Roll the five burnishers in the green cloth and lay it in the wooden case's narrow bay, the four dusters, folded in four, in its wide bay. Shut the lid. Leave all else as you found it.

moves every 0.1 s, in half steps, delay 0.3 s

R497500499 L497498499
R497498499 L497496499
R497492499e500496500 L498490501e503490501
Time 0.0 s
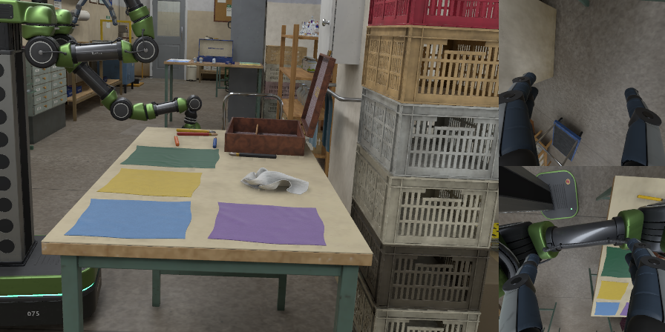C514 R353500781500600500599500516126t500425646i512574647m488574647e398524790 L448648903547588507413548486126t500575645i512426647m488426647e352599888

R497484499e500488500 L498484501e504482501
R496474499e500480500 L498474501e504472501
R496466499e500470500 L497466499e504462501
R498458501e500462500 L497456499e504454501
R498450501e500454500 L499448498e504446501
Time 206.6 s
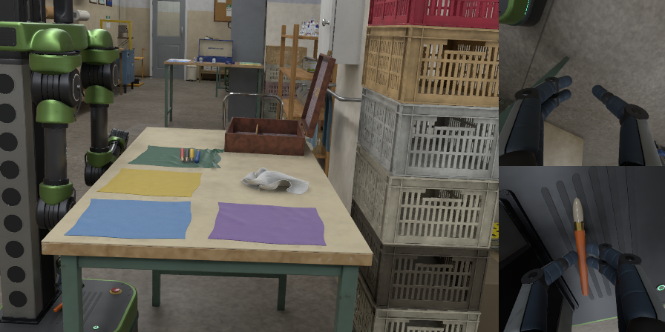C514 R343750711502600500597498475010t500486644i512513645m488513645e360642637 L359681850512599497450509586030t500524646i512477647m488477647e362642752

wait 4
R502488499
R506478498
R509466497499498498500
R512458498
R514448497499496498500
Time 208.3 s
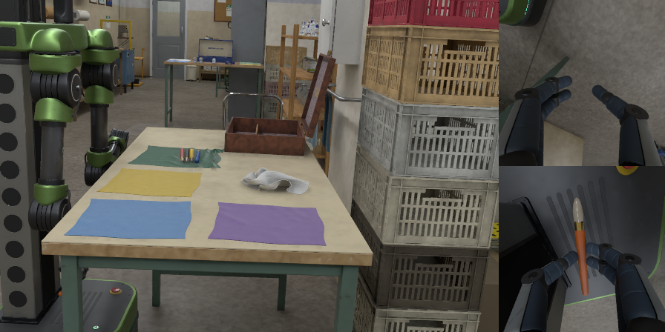C514 R348731710504600500598496479010t500486644i512513645m488513645e358640627 L359681850512599497450509586030t500524646i512477647m488477647e362642752

R510466499
R506478500
hold
hold
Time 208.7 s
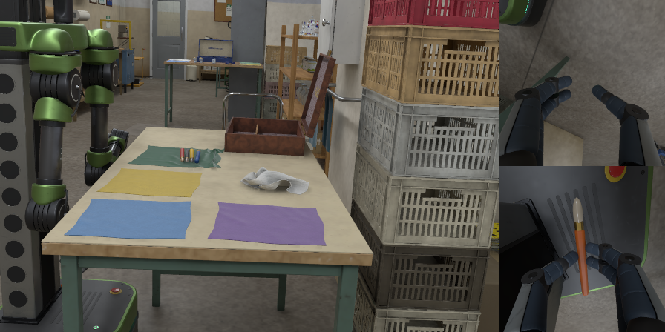C514 R350723709505600500598495480010t500486644i512513645m488513645e358639625 L359681850512599497450509586030t500524646i512477647m488477647e362642752

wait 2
R500498500 L500496500
R500492500e500494500 L500492500e500494500
R500486500e500486500 L500486500e500486500
R499478498e500476500 L500478500e500478500
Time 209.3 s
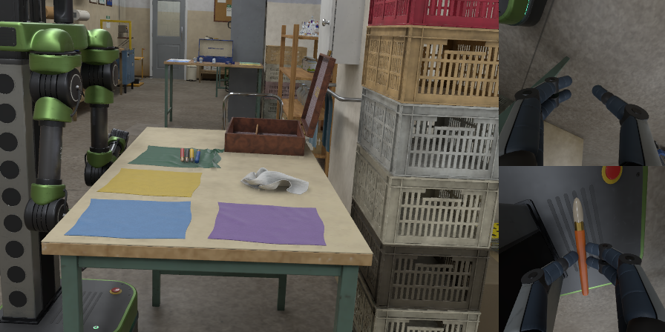C514 R350722709505600499598495480010t500486644i512513645m488513645e357639625 L359681850512599497450509586030t500524646i512477647m488477647e362642752

R499470498e500468500 L500470500e500468500
R499462498e500460500 L499460498e500460500
R500452500e500452500 L499452498e500452500
R500446500e500448500 L497444499e500448500
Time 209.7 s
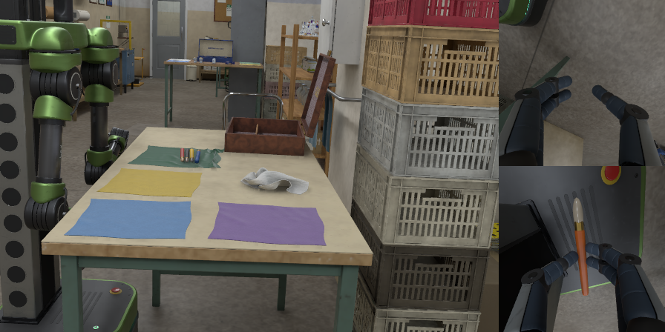C514 R350720709505600499598495480010t500486644i512513645m488513645e357636624 L359679850512599497450509586030t500524646i512477647m488477647e362639753

R500438500e499444498 L498436501e501446502
R500432500e501444496 L500432500e499444504
R499434498e501444496 L500434500e501444502
R500440500e499444498 L500440500e500444500
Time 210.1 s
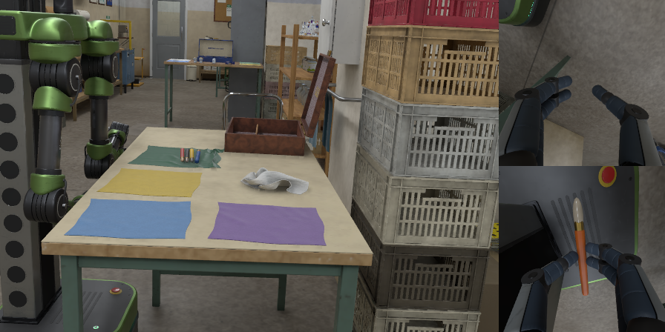C514 R350712709505600499598495480010t500486644i512513645m488513645e357628624 L359671850512599497450509586030t500524646i512477647m488477647e362631753

R500444500e500444500 L500444500e500444500
R500446500e500444500 L500444500e500444500
R500444500e500444500 L499444498e500444500
R500442500e500444500 L499442498e500444500
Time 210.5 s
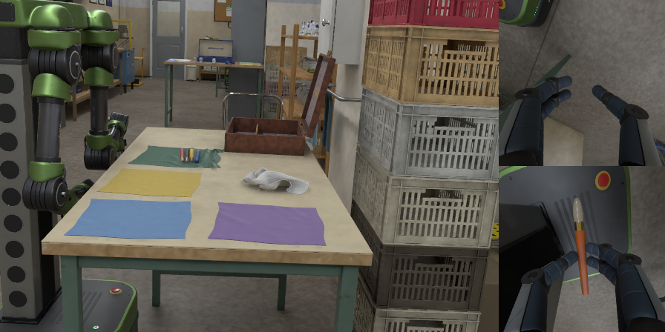C514 R350701709505600499598495480010t500486644i512513645m488513645e357619624 L359660850512599497450509586030t500524646i512477647m488477647e362622753

R499442498e499444498 L499442498e500444500
R499444498e500444500 L500444500e500444500
R499446498e500444500 L500446500e500444500
R498444501e500444500 L500444500e500444500
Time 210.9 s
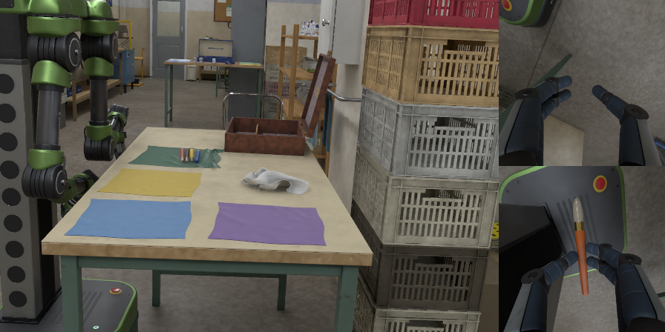C514 R351692710505600499598495480010t500486644i512513645m488513645e357610624 L359651850512599497450509586030t500524646i512477647m488477647e362613753

R498444501e500444500 L499444498e500444500
R500444500e500444500 L499444498e500444500
R500446500e500444500 L499444498e500444500
R500444500e500444500 L498442501e500444500
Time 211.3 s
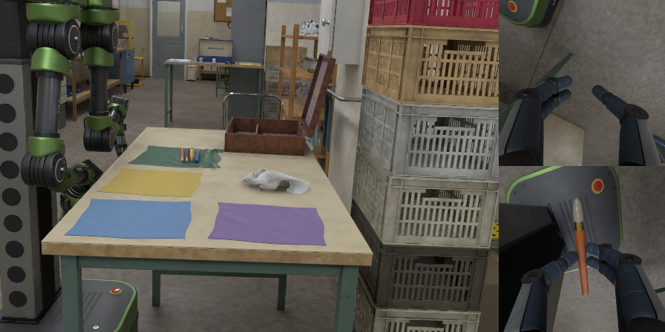C514 R350683709505600499598495480010t500486644i512513645m488513645e357601624 L359643850512599497450509586030t500524646i512477647m488477647e362604753

R500444500e500444500 L498442501e500444500
R499444498e500444500 L500444500e500444500
R499444498e500444500 L499444498e500444500
R499442498e499444498 L499442498e500444500
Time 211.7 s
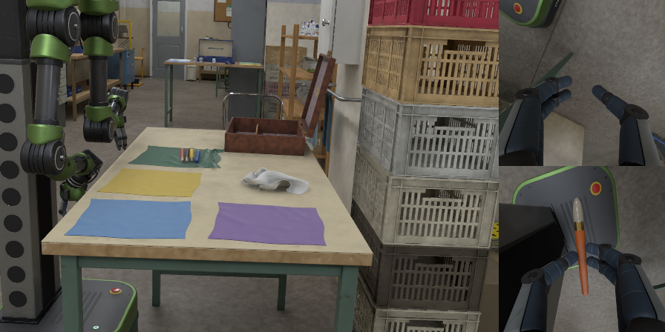C514 R350675710505600499598495480010t500486644i512513645m488513645e357592624 L359633850512599497450509586030t500524646i512477647m488477647e362595753

R500442500e500444500 L499442498e500444500
R500444500e500444500 L500444500e500444500
R500444500e500444500 L500442500e500444500
R500444500e500444500 L500444500e500444500
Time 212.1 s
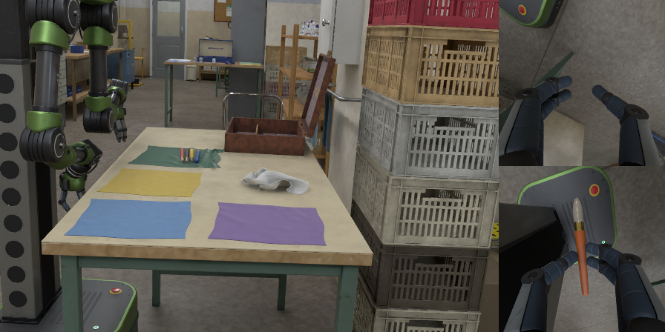C514 R350665709505600499598495480010t500486644i512513645m488513645e357583624 L359624850512599497450509586030t500524646i512477647m488477647e362586753

R499442498e500444500 L499442498e500444500
R499446498e500444500 L499446498e500444500
R499446498e500444500 L499444498e500444500
R499446498e500444500 L499444498e500444500
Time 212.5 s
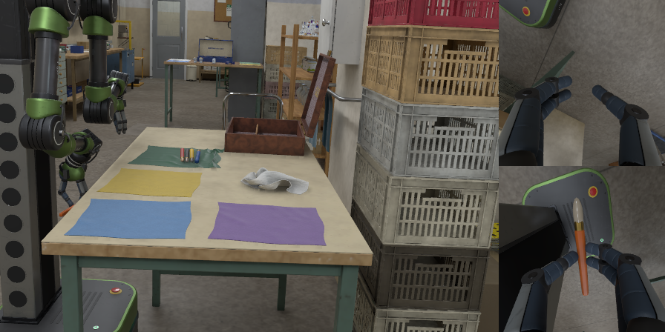C514 R351656710505600499598495480010t500486644i512513645m488513645e357574624 L359615850512599497450509586030t500524646i512477647m488477647e362577753

R498444501e500444500 L500444500e500444500
R498442501e500444500 L500442500e500444500
R500444500e500444500 L500444500e500444500
R500444500e500444500 L497444499e500444500
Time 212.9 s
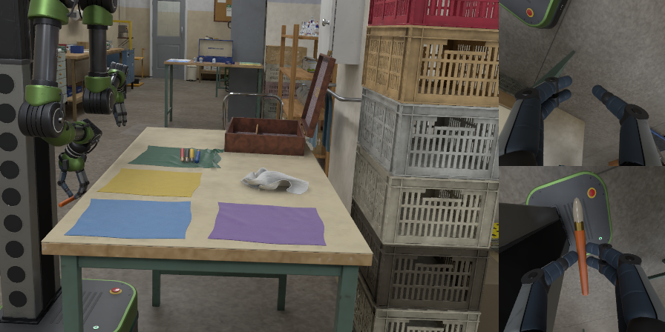C514 R350648709505600499598495480010t500486644i512513645m488513645e357565624 L359606850512599497450509586030t500524646i512477647m488477647e362568753

R500444500e500444500 L497442499e500444500
R499442498e500444500 L499442498e500444500
R499444498e500444500 L499444498e500444500
R499444498e500444500 L500444500e500444500
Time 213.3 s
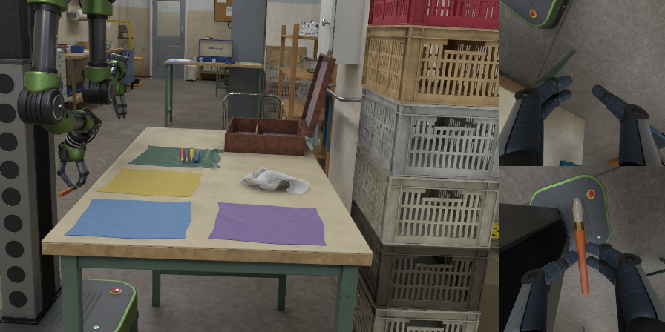C514 R350639710505600499598495480010t500486644i512513645m488513645e357556624 L359598850512599497450509586030t500524646i512477647m488477647e362559753

R500448500e500444500 L500448500e500444500
R500452500e501444502 L500452500e499444498
R500458500e501448504 L499458498e501448497
R499466498e501458502 L499466498e501458497
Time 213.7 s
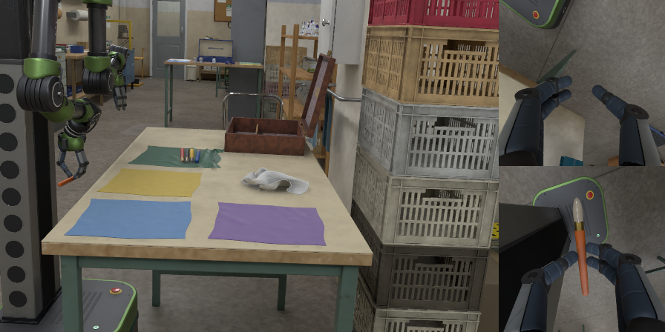C514 R350630709505600499598495480010t500486644i512513645m488513645e357547624 L359589850512599497450509586030t500524646i512477647m488477647e362550753

R499476498e500472500 L499476498e499472498
Re500484500 L499484498e500484500
hold
Rt500505499m500494498
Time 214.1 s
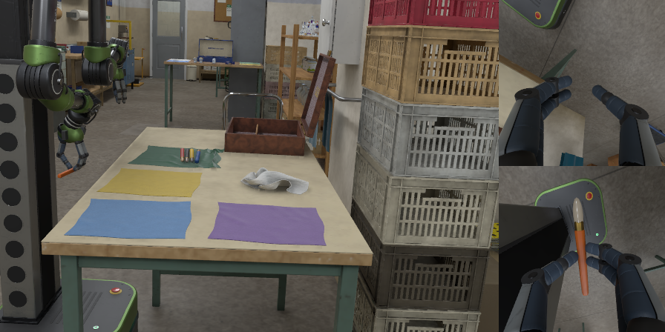C514 R350623709505600499598495480010t500486644i512513645m488513645e357540624 L359582850512599497450509586030t500524646i512477647m488477647e362543753

hold
hold
hold
R500492500 L499494498
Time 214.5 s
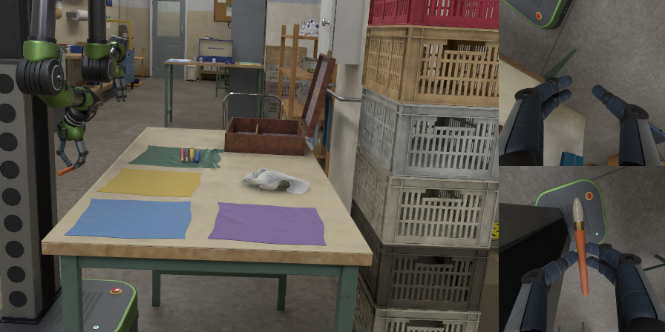C514 R350622709505600499598495480010t500486644i512513645m488513645e357539624 L359581850512599497450509586030t500524646i512477647m488477647e362542752

R500480500e500482500 L499480498e500482500
R499462498t500507497m500494498e500464500 L500462500e500464500
R499444498e499448498 L498444501e501450502
R497432499e501444496 L498432501e499444504
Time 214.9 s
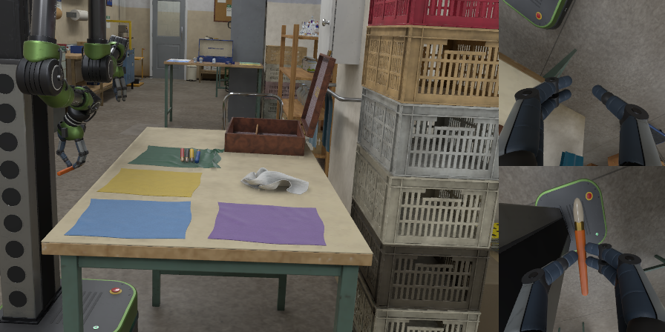C514 R351622710505600499598495480010t500486645i512513645m488512645e357539624 L359581850512599497450509586030t500524646i512477647m488477647e362542752

R497434499e501444497 L497432499e501444502
R499440498e499444498 L499438498e500444500
R500444500e500444500 L499444498e500444500
R500448500e501444502 L499448498e499444498
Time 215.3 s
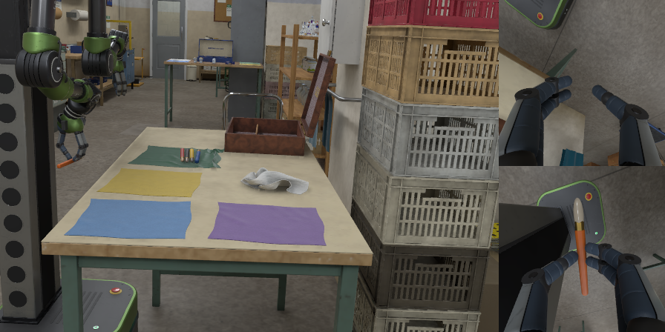C514 R350613709505600499598495480010t500486644i512513645m488512645e357530624 L359572850512599497450509586030t500524646i512477647m488477647e362533753

R500460500e501448504 L499460498e499446498
L499476498
hold
R499496498
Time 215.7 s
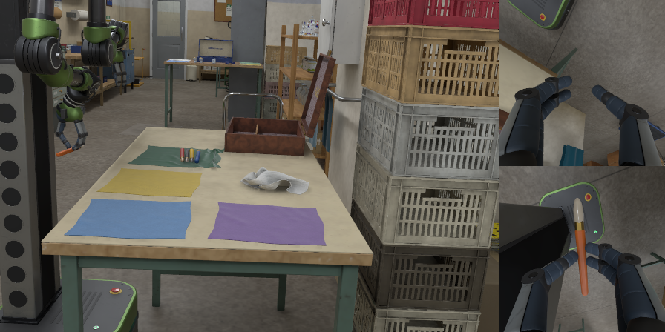C514 R350604709505600499598495480010t500486644i512513645m488512645e357521624 L359563850512599497450509586030t500524646i512477647m488477647e362525753

L500496500
hold
hold
R504492499501496496500
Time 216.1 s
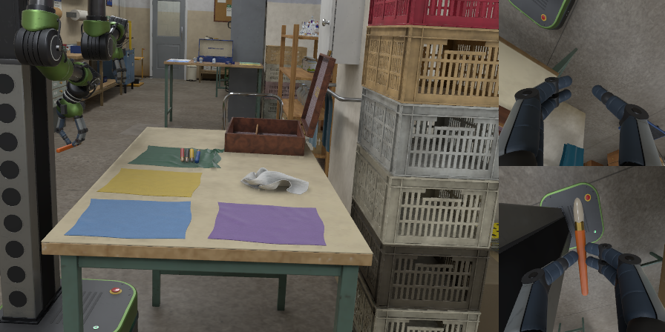C514 R350602710505600499598495480010t500486644i512513645m488512645e357519624 L359561850512599497450509586030t500524646i512477647m488477647e362522752

R513486500500494494500
R521478499501494489500
R529474498500492487500
R535472498499492485500
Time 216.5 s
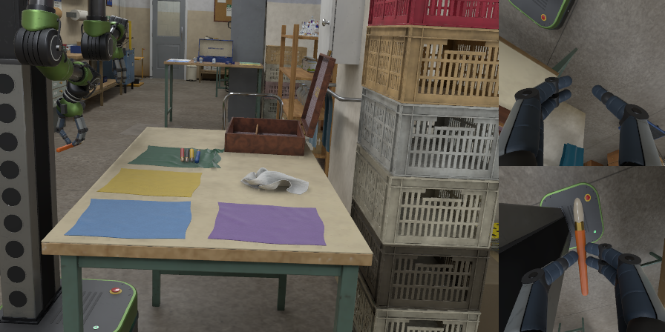C514 R351602709506600500598494481010t500486644i512513645m488512645e358519624 L359561850512599497450509586030t500524646i512477647m488477647e362522753

R540472499499490484500
R544474498499492484500
R546478499499492484500
R550484498499492485500
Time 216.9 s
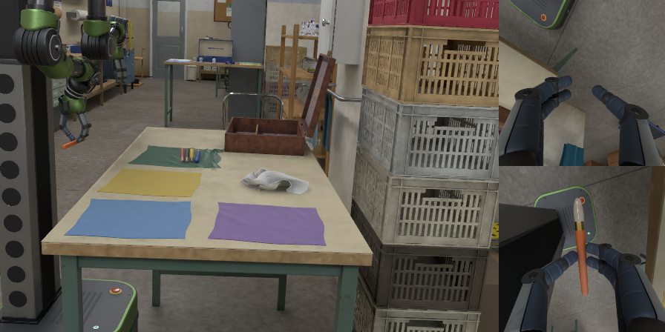C514 R356598709513599500598487485010t500486644i512513645m488512645e357519624 L359561850512599497450509586030t500524646i512477647m488477647e362522753

R554488496498492488500
R560490496499492490500
R566490494497494491500
R570492493497494491500
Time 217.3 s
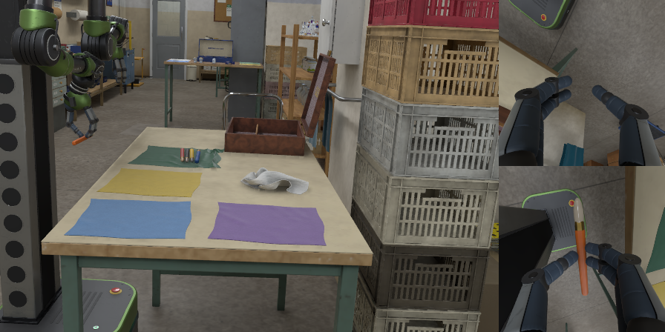C514 R364594709521598500597479490010t500486644i512513645m488512645e355519624 L359561850512599497450509586030t500524646i512477647m488477647e362522753

R576492493497494491500
R578494492499494490500
R582494493499494490500
R582494491499494490500
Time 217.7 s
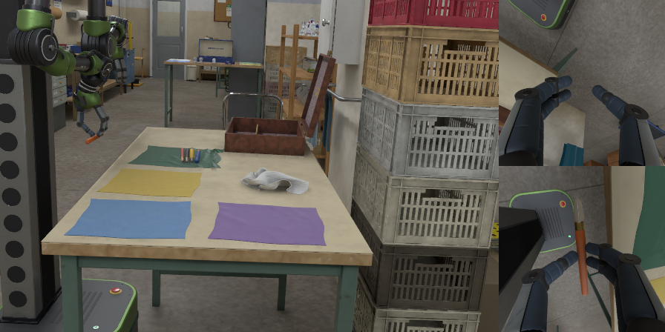C514 R374593708526597500596474494010t500486644i512513645m488512645e352520627 L359561850512599497450509586030t500524646i512477647m488477647e362522753

R584496492497494492500
R584496492497496492500
R585498494497496492500
R587500494498494494500
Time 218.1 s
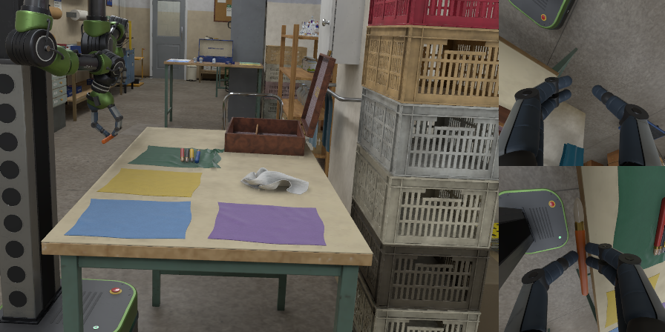C514 R388592707531595500595469497010t500486644i512513645m488512645e350520631 L359561850512599497450509586030t500524646i512477647m488477647e362522753

R589500495498494501500
R595502495497494503500
R600504495498494505500
R604506496498494505500
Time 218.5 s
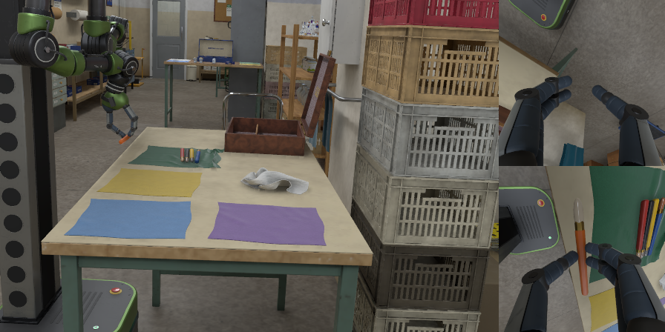C514 R402592706533594500594467501010t500486644i512513645m488512645e351521638 L359561850512599497450509586030t500524646i512477647m488477647e362522753

R607508497498492505500
R604510496498494505500
R599512498498494505500
R590512497498494505500
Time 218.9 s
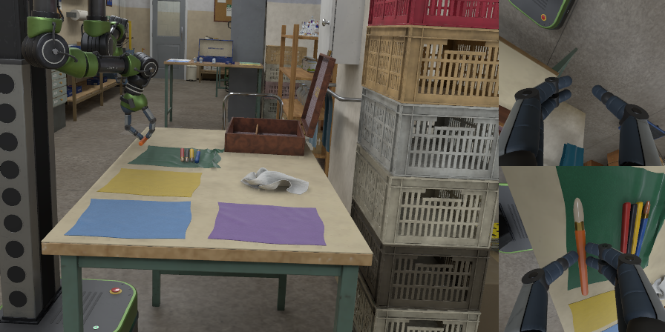C514 R418593706530595500595470504010t500486644i512513645m488512645e358523648 L359561850512599497450509586030t500524646i512477647m488477647e362522753

R577512497
R560512496499496503500
R544514498
R527514497
